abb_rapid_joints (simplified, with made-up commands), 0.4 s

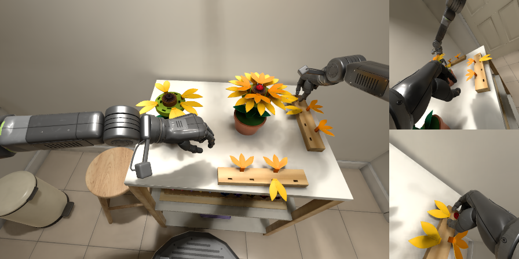R joints 94 36 -120 47 105 -33 11, 692 -372 851, -1 0 -100, 100 0 -1, 14, tips 15 27 125, 15 67 126, 7 44 74, -10 40 66, -22 40 59. L joints 74 51 -87 130 56 -28 20, 362 2 933, 14 -40 -91, -32 85 -42, 7, tips 15 -31 125, 15 -62 125, 6 -44 74, -10 -41 66, -22 -39 59. Torso joints 275. Base. Head 5 49. Camera 96 6 1358, 61 5 -79, 8 -100 0
T_ROB_R: MoveAbsJ [94.0,35.8,-120.4,46.6,105.0,-32.9,11.3], v10, fine, tool0;
T_ROB_R: g_MoveTo 13.9;
T_ROB_R: Set_thumb [14.9,26.7,124.5];
T_ROB_R: Set_index [15.5,67.0,125.7];
T_ROB_R: Set_middle [6.6,44.1,74.2];
T_ROB_R: Set_ring [-10.0,40.3,65.7];
T_ROB_R: Set_little [-21.6,39.5,59.2];
T_ROB_L: MoveAbsJ [73.8,51.2,-87.3,129.7,55.9,-27.5,19.5], v10, fine, tool0;
T_ROB_L: g_MoveTo 7.0;
T_ROB_L: Set_thumb [14.9,-31.0,124.6];
T_ROB_L: Set_index [15.5,-62.0,125.5];
T_ROB_L: Set_middle [6.5,-44.0,74.0];
T_ROB_L: Set_ring [-9.7,-40.7,66.0];
T_ROB_L: Set_little [-21.6,-39.4,59.2];
Set_torso [275.4];
Set_base [0.0,0.0,0.0];
Set_head [4.7,49.3];

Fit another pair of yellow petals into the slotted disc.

T_ROB_R: MoveAbsJ [92.4,35.4,-119.8,45.5,104.9,-31.9,10.9], v30, fine, tool0;
T_ROB_R: g_MoveTo 14.1;
T_ROB_R: Set_thumb [15.1,26.4,124.5];
T_ROB_R: Set_index [15.4,67.2,125.7];
T_ROB_R: Set_middle [6.5,44.0,73.5];
T_ROB_R: Set_ring [-10.0,40.3,65.1];
T_ROB_R: Set_little [-21.6,39.6,58.6];
T_ROB_L: Set_thumb [14.8,-31.1,124.6];
T_ROB_L: Set_index [14.9,-61.7,125.5];
T_ROB_L: Set_middle [6.4,-43.9,73.5];
T_ROB_L: Set_ring [-9.7,-40.8,66.2];
T_ROB_L: Set_little [-21.4,-39.4,58.7];
Set_base [0.0,0.1,0.0];
